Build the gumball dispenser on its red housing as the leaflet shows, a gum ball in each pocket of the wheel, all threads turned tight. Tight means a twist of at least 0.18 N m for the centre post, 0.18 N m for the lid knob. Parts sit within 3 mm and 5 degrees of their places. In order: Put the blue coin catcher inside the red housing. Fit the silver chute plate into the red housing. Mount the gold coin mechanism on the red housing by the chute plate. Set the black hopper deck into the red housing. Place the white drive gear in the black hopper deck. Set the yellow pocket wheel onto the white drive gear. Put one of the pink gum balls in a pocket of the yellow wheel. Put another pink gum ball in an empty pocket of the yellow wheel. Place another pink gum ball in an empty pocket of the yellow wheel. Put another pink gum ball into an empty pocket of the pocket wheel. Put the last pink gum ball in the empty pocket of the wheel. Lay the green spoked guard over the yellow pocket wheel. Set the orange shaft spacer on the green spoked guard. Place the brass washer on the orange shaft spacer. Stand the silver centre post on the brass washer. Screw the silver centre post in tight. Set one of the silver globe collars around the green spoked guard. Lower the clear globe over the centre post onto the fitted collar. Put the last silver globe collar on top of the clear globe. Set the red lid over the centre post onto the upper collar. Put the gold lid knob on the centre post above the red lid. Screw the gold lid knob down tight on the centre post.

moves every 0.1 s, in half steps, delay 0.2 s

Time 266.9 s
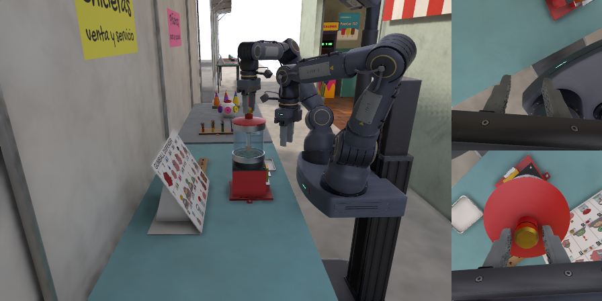C520 R521571558501600500462500407041e566518621 L550588507500600501557499582042e600514449

R503502500500390500500
R500502500500398500500e470526513
R500502500500432500500
hold
hold
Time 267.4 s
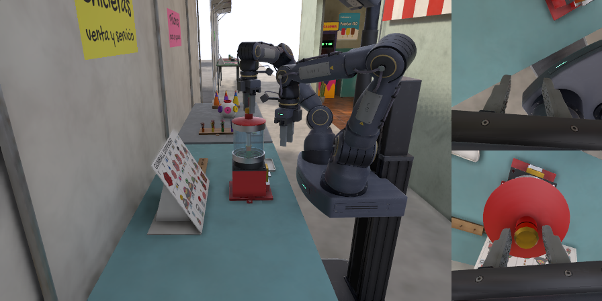C520 R521571558500600500554500416041e560523624 L550588507500600501557499582042e600514449

R503502500500500500460
hold
hold
R500500500
hold
hold
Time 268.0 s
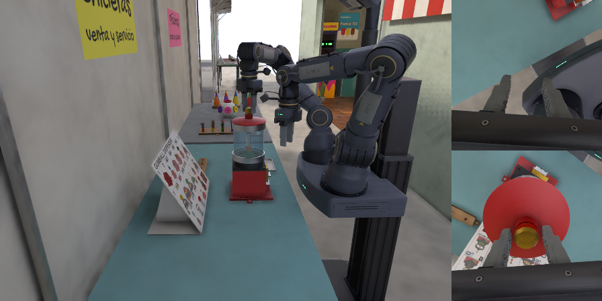C520 R521571558500600500558500418031e560523624 L550588507500600501557499582042e600514449

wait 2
R501502498500546500500
R501502498500592500500
R501502498500612500500
R500500500500614500500
R500500500500614500500
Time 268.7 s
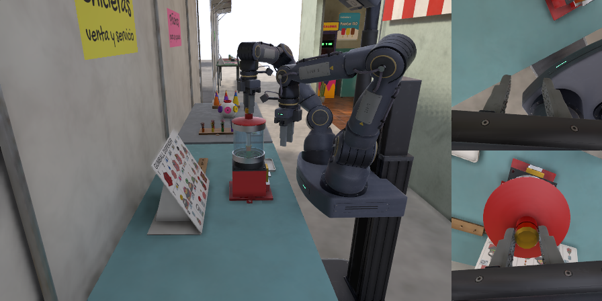C520 R521571558501600500519500402030e564520622 L550588507500600501557499582042e600514449

R500500500502608501500
R500500500502584501500
R500500500500556500500
R500500500500540500500
R500500500500538500500
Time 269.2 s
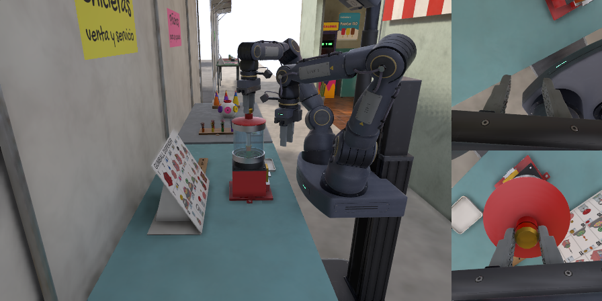C520 R521571558500600500436500423030e570516619 L550588507500600501557499582042e600514449

R502500501500538500500
R502500501502542501500e501498498
R500500500502566501500
R500500500500594500500
R502500501500608500500
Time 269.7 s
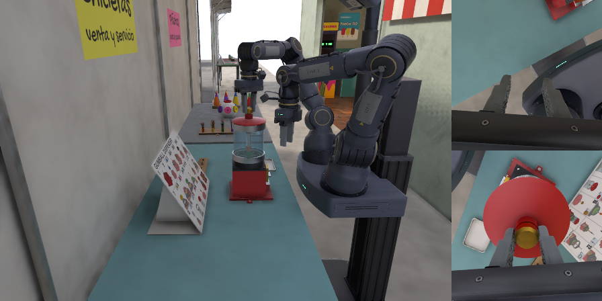C520 R521571558500600500412500453030e571515618 L550588507500600501557499582042e600514449

R502500501500612500500
R502500501500612500500
R502500501500614500500
R502500501500612500500
R502500501500614500500
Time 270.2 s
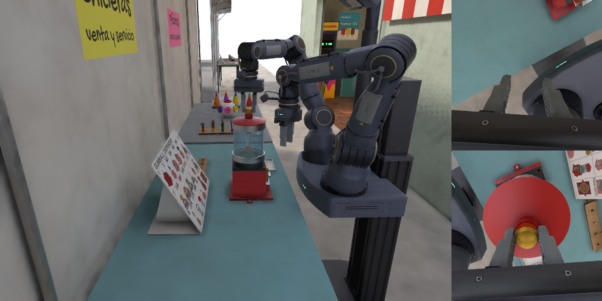C520 R521571558500600500412500548030e575512615 L550588507500600501557499582042e600514449

R502500501500614500500
R502500501500614500500
R502500501500614500500
R503500500500612500500
R503500500500612500500
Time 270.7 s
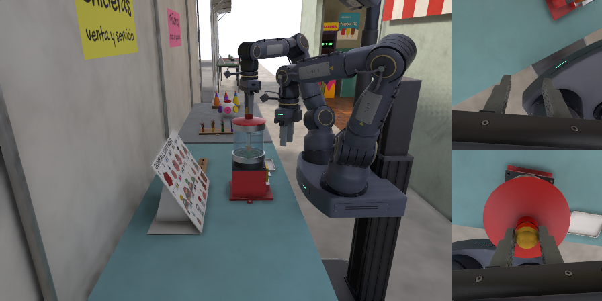C520 R521571558500600500496500600030e577510612 L550588507500600501557499582042e600514449

R503500500500612500500
R503498500500614500500
R503498500500614500500e502498497
R503498500500612500500
R503498500500608500500
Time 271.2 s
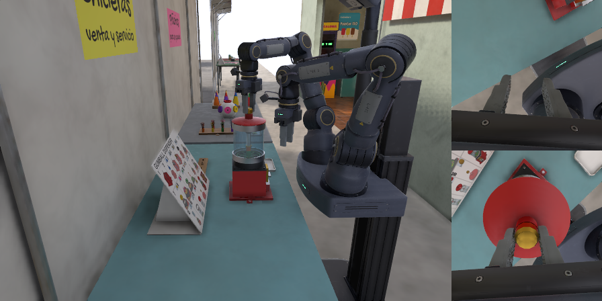C520 R521571558500600500583500555030e579509610 L550588507500600501557499582042e600514449

R501498498500582500500
R500498500500554500500
R500498500500542500500
R501498498500538500500
R501498498500536500500
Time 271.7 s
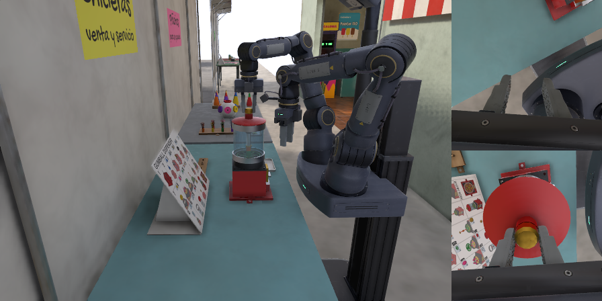C520 R521571558500600500599500484030e580509609 L550588507500600501557499582042e600514449

R500498500500534500511
R500498500500522500500
hold
hold
hold
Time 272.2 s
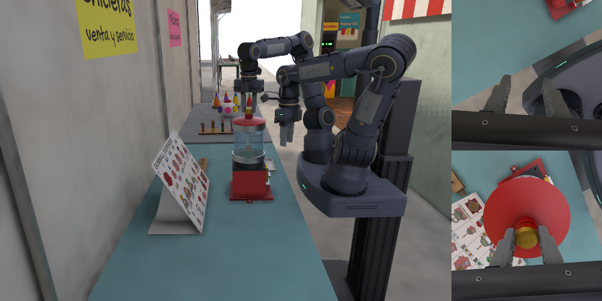C520 R521571558500600500591500458041e580508608 L550588507500600501557499582042e600514449

hold
hold
R503504500500484500500
R503504500500464500500
R502504501500434500500
R502502501500408500500
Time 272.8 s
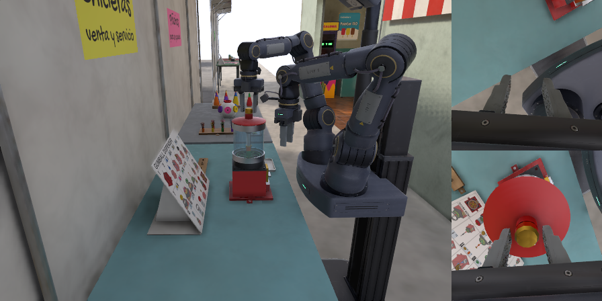C520 R521571558500600500595500469041e580509608 L550588507500600501557499582042e600514449

R502502501498392499500
R502502501498390499500
R500502500500388500500
R501502498500388500500
R502502501500392500500
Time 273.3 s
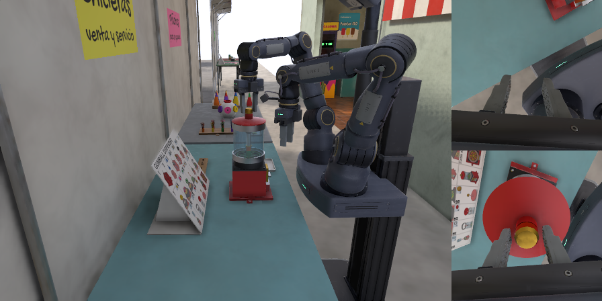C520 R521571558501600500581500558041e579509610 L550588507500600501557499582042e600514449

R502502501500390500500
R502500501500390500500e490508513
R502500501500390500500
R502502501500390500500
R501502498500390500500
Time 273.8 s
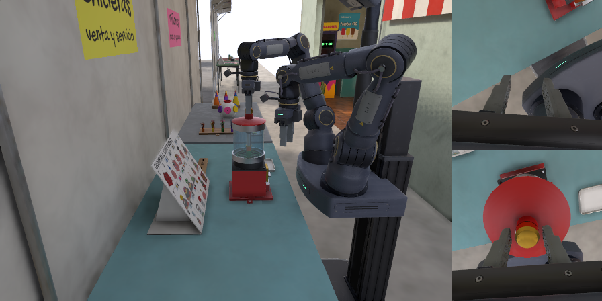C520 R521571558500600500495500600041e576511613 L550588507500600501557499582042e600514449

R500502500500390500500
R500502500500388500500
R503502500498390499500
R502502501500390500500
R502502501500390500500e486510515
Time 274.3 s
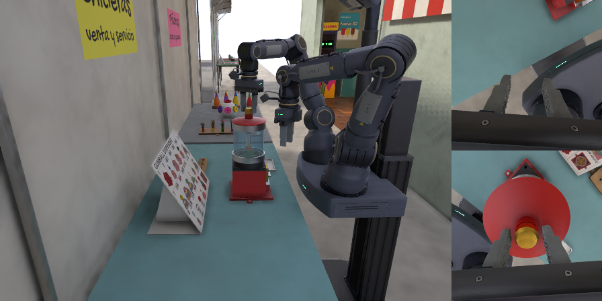C520 R521571558500600500413500550041e574512615 L550588507500600501557499582042e600514449

R502502501500390500500
R500502500500390500500
R501500498500388500500
R503502500500388500500
R502502501500390500500
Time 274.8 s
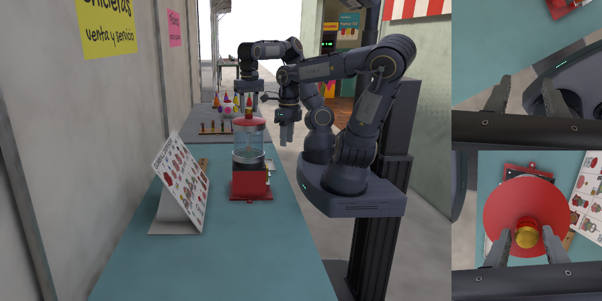C520 R521571558500600500411500454041e571515618 L550588507500600501557499582042e600514449

R502502501498392499500
R500502500498388499500e477518518
R500502500499390502500
R501502498499390502500
R503502500500390500500
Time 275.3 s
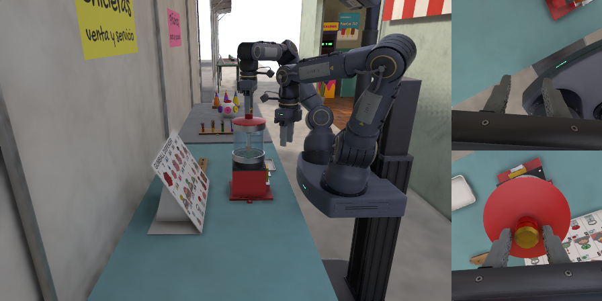C520 R521571558500600500492500400041e566519622 L550588507500600501557499582042e600514449

R502502501500396500500e469526515
R502502501500434500500
R502502501500474500500
hold
R501500498500500500460
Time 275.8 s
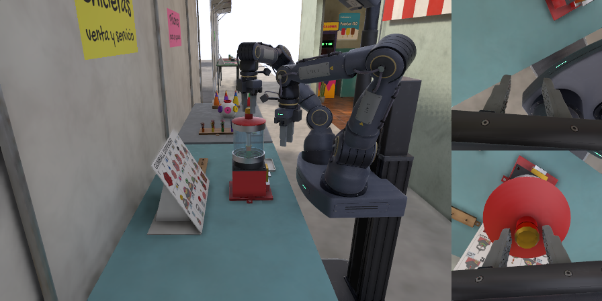C520 R521571558500600500558500418041e561523624 L550588507500600501557499582042e600514449

hold
hold
R502502501
hold
hold
hold
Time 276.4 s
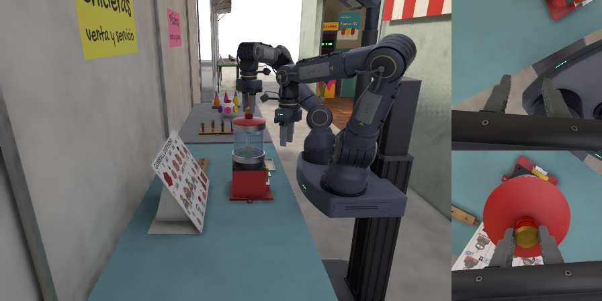C520 R521571558500600500558500418031e560523624 L550588507500600501557499582042e600514449

hold
R503502500500546500500
R503502500500592500500
R503502500500614500500
R503502500500614500500
R503502500500610500500
R503502500500614500500
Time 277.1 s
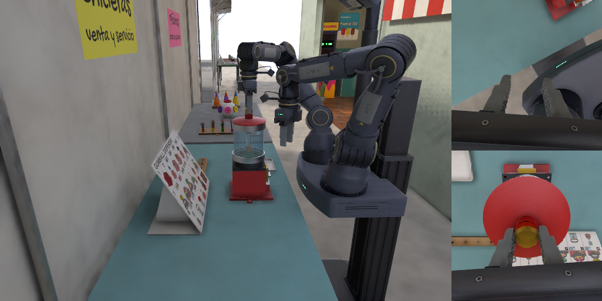C520 R521571558500600500489500401031e566518621 L550588507500600501557499582042e600514449

R503502500500614500500
R503502500500614500500
R503502500500612500500
R503502500500612500500
R501502498501612498500
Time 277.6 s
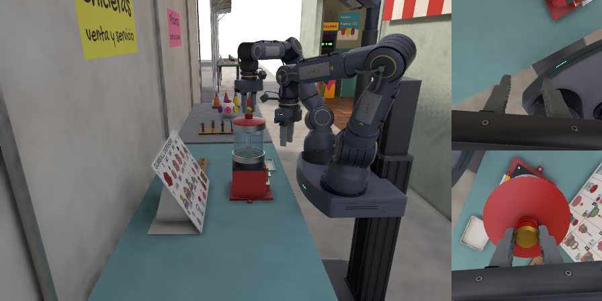C520 R521571558500600500409500459031e572514617 L550588507500600501557499582042e600514449

R501502498501612498500e504494491
R501502498500614500500
R501502498500614500500
R501502498500614500500
R501500498500612500500
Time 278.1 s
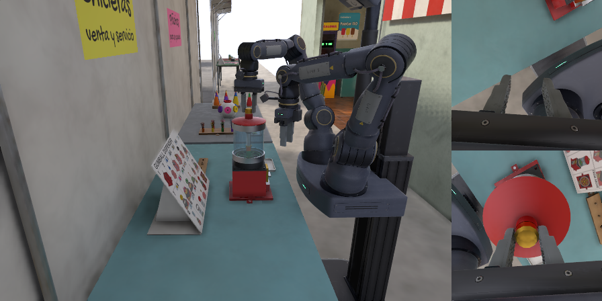C520 R521571558500600500418500557031e575512615 L550588507500600501557499582042e600514449

R500500500500610500500
R500500500500612500500
R500500500500614500500
R500500500500612500500
R500500500500612500500
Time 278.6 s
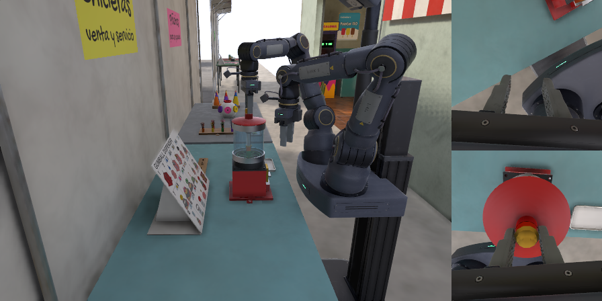C520 R521571558500600500507500600031e577510612 L550588507500600501557499582042e600514449

R500500500500614500500
R500500500500614500500
R500500500500612500500
R502500501500614500500e502498497
R502500501500612500500
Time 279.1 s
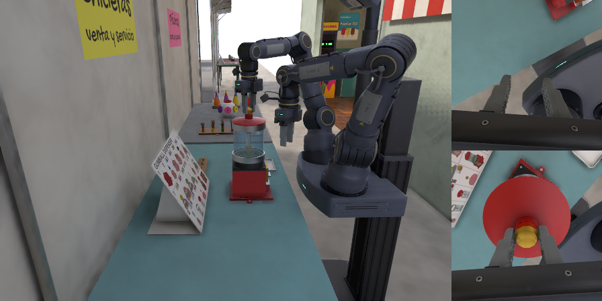C520 R521571558500600500589500546031e579509610 L550588507500600501557499582042e600514449

R502500501500614500500
R502500501500606500510
R502500501500568500500
R502500501500526500500
hold
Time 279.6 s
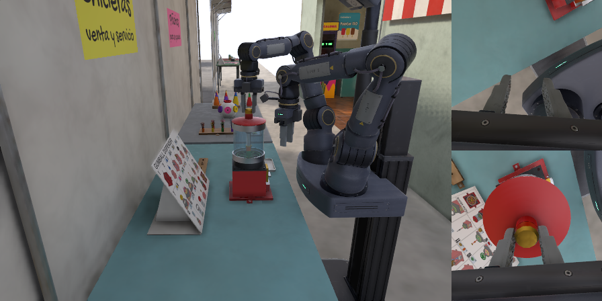C520 R521571558500600500591500460033e580508608 L550588507500600501557499582042e600514449

hold
hold
R502502501500484500500
R502504501500464500500
R501504498500434500500
R501502498500408500500
